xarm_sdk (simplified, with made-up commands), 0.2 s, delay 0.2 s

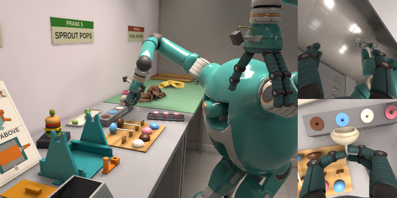R 430 -314 936, 20 -30 -93, -72 -69 6, 1, tips 0 -11 129, 12 8 130, -12 7 130. L 345 398 1166, 0 0 -100, 0 -100 0, 126, tips 0 75 145, 12 -74 147, -12 -74 147. Base. Camera 758 812 1283, -35 -90 -26, -94 35 3
right.set_servo_cartesian([429.8, -313.9, 936.4, 176.1, -20.7, -45.0])
right.set_gripper_position(9)
right.move_thumb(0.0, -10.8, 128.8)
right.move_index(11.5, 7.8, 130.3)
right.move_middle(-11.5, 7.4, 130.4)
left.set_servo_cartesian([345.0, 398.0, 1165.8, 180.0, 0.0, 0.0])
left.set_gripper_position(850)
left.move_thumb(0.0, 75.1, 145.4)
left.move_index(11.5, -74.1, 146.5)
left.move_middle(-11.5, -74.1, 146.5)
base.move(0.0, 0.0, 0.0)

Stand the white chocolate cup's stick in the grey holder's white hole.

right.set_servo_cartesian([436.8, -348.7, 951.7, 174.5, -38.6, -47.4])
right.set_gripper_position(0)
right.move_thumb(0.0, -7.6, 126.6)
right.move_index(11.5, 4.1, 128.3)
right.move_middle(-11.5, 4.9, 128.6)
base.move(-0.1, -0.1, 0.0)
